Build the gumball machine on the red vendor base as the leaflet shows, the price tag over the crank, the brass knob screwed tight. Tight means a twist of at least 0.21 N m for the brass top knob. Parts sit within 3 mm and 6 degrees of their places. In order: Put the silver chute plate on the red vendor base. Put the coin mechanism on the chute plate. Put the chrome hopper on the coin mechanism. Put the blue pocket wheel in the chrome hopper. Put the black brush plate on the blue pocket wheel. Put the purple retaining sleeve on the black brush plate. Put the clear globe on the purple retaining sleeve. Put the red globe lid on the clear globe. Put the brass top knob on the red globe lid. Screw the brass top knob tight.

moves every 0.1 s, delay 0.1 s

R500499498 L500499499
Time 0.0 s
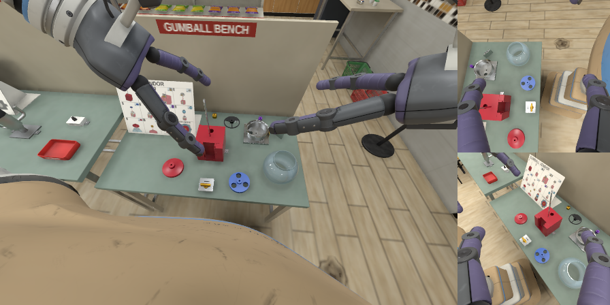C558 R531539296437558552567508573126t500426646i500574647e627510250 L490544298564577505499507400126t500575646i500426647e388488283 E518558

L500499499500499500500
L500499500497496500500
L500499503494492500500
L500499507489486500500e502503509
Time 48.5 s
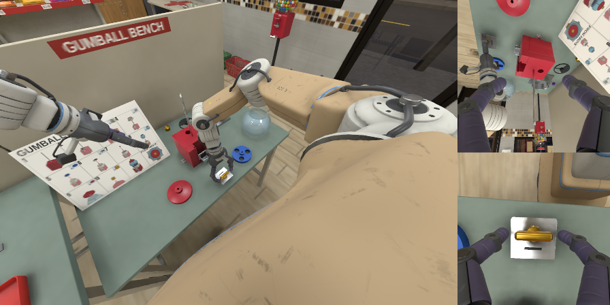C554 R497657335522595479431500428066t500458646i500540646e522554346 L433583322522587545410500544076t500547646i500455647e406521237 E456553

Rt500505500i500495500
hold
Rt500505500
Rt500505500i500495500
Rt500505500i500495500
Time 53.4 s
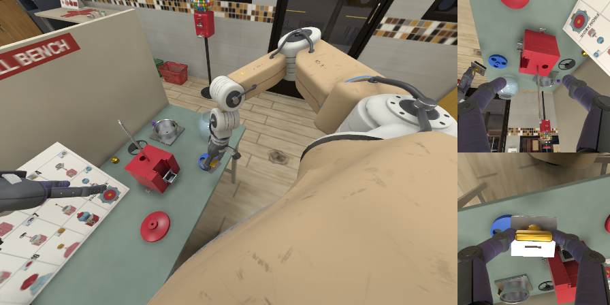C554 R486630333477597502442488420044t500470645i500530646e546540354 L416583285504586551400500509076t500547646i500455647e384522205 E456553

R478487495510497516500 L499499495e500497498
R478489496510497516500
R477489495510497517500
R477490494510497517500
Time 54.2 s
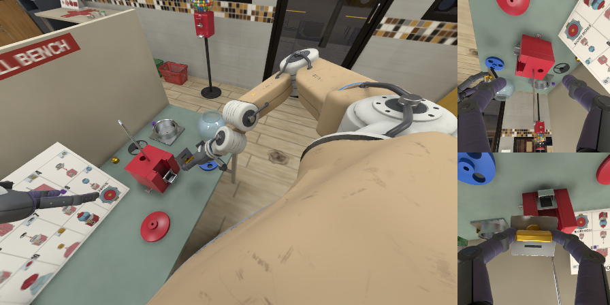C554 R464621330434572523455488412044t500470645i500530646e551552353 L415583281503587550400500505076t500547646i500455647e383520202 E456553

R477496497511499516500e508551482
R478498499512499516500
R476500500512500517500
R475503500512500518500
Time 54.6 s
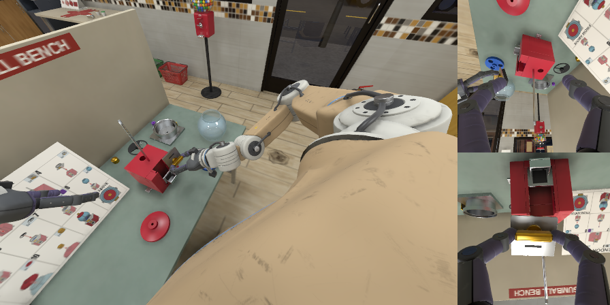C554 R454620329421553531459491409044t500470645i500530646e552570346 L415583281503587550400500505076t500547646i500455647e383520202 E456553

R475505498513500518500
R477508498512500517500
R481510498511501515500
R487509498509501512500
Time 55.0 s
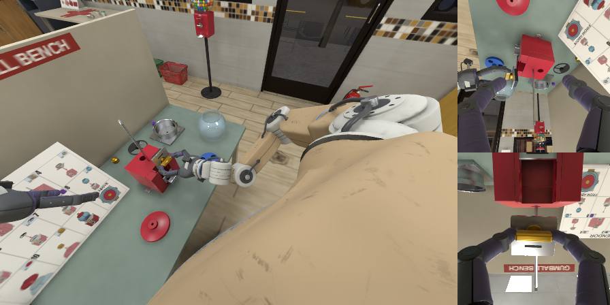C554 R443623329411528537461497408044t500470645i500530646e545585336 L415583282503587550400500505076t500547646i500455647e384520203 E456553

R492507498506500509500
R496504499504500506500
R499501499
hold
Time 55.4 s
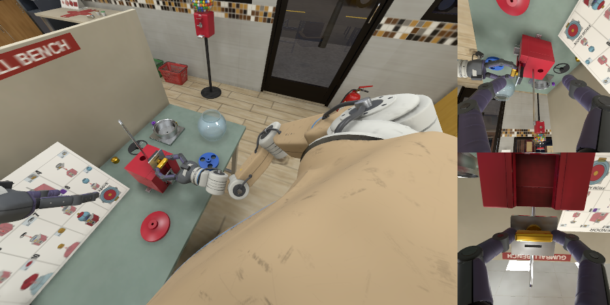C553 R438626329409512540460500408044t500470645i500530646e540592329 L415583282503587550400500505076t500547646i500455647e384520203 E456553

hold
hold
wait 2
R502498500 L502498500
L502498501
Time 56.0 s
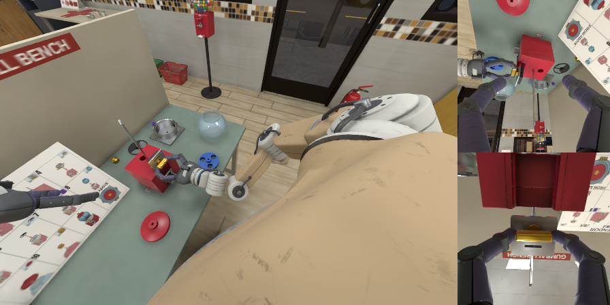C553 R438626329409511540460500408044t500470645i500530646e540592328 L415583282503587550400500505076t500547646i500455647e384520203 E456553

hold
hold
hold
R500499500499499497500
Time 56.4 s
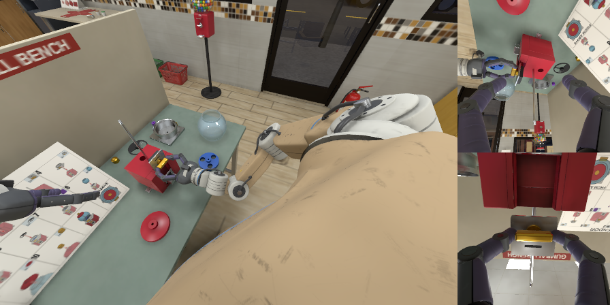C554 R439626329409511540460500408044t500470645i500530646e540592329 L415583282503587550400500505076t500547646i500455647e384520203 E456553

R500499500497499494500
R500501500
R501504499
R501507499
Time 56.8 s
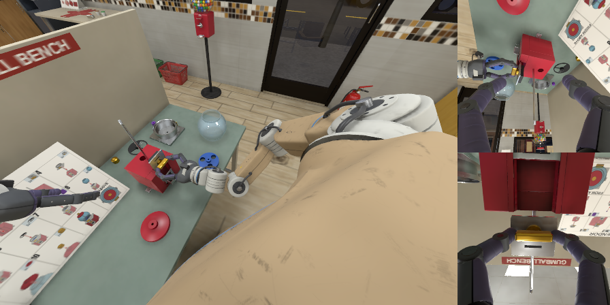C554 R438628329409518539461500408044t500470645i500530646e541590331 L415583282503587550400500505076t500547646i500455647e384520203 E456553

R501506499
hold
hold
hold
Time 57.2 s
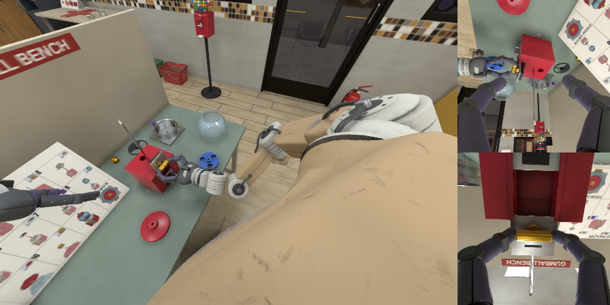C554 R438630329409517539461500408044t500470645i500530646e541591329 L415583282503587550400500505076t500547646i500455647e384520203 E456553

R501510499e495502497
R501522499
R501526499
R501523499
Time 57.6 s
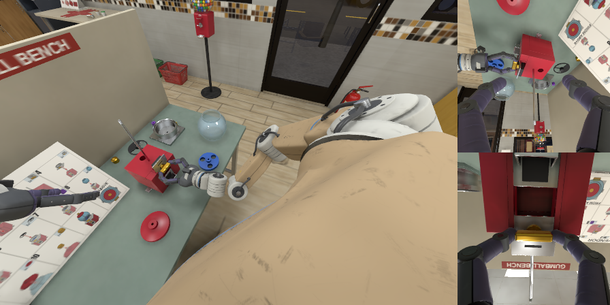C554 R438636329409517538461500408044t500470645i500530646e539593327 L415583282503587550400500505076t500547646i500455647e384520203 E456553

R501516499500500499500
R501510499
R501507499
R501505499
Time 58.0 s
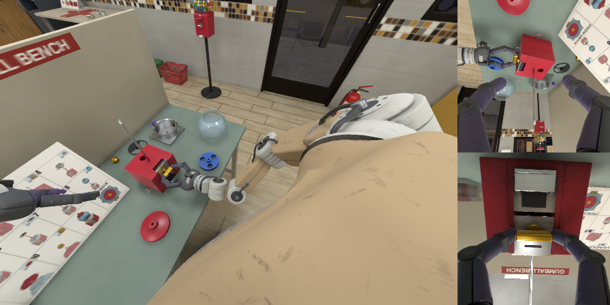C553 R439644329409518538461500408044t500470645i500530646e538596323 L415583282503587550400500505076t500547646i500455647e384520203 E456553

R501503500
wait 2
Rt500519494i500472491
Rt500507498i500490498
Rt500499500i500501500
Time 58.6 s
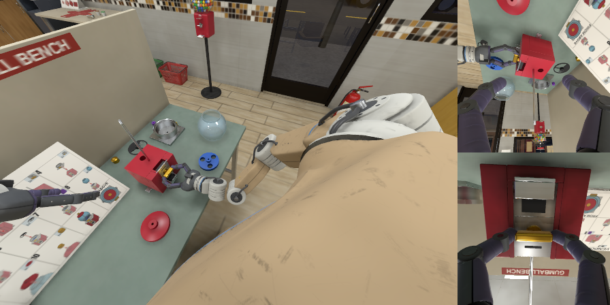C553 R438645330409518538461500408044t500470645i500530646e538597322 L415583282503587550400500505076t500547646i500455647e384520203 E456553

Rt500497500i500503500
R501499499t500495500i500504500
Rt500492500i500507500
hold
hold
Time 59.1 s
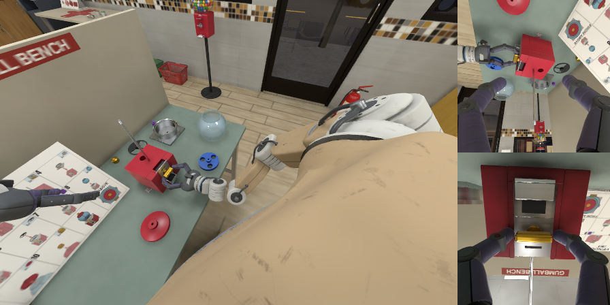C553 R439645329410518538461500408054t500464645i500535646e538597321 L415583282503587550400500505076t500547646i500455647e384520203 E456553

R502498499
R508495496
R515491493
R517490493
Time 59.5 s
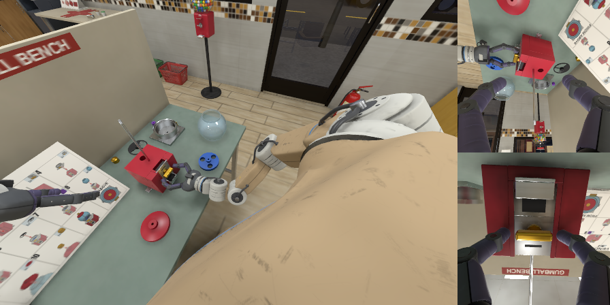C553 R440645329410518539461500408062t500460645i500539646e539597322 L415583282503587550400500505076t500547646i500455647e384520203 E456553

R515492494
R509495496 L501499499
R503497498
hold
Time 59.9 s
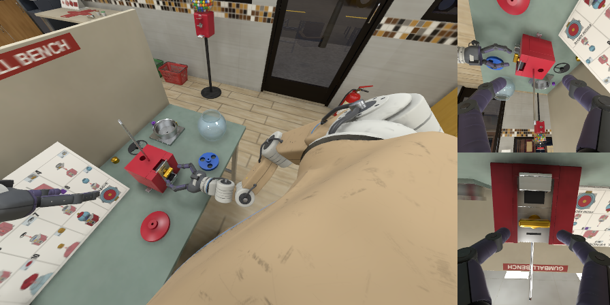C553 R445642327410518538461500408063t500460645i500539646e543596324 L415583282503587550400500505076t500547646i500455647e384520203 E456553

hold
R508489499
R516479498e510490514
R523470498e517486518
